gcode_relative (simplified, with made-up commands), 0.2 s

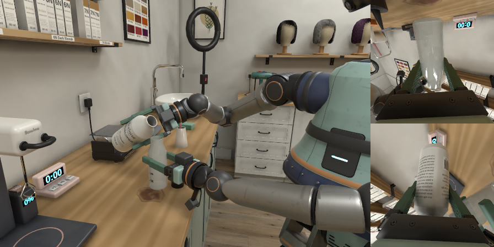R 503 -411 191, 92 -21 -34, -19 52 -83, 70. L 458 -343 135, 23 -97 0, 97 23 -1, 52. Camera 730 231 411, -53 -81 -27, -84 55 1

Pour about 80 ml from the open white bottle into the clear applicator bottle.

T1 G91 G1 X0.1 Y-0.3 Z2.2 A-6.2 B-2.6 C0.1 S63.8
T2 G91 G1 X0.0 Y0.0 Z0.0 A0.0 B0.0 C0.0 S45.9
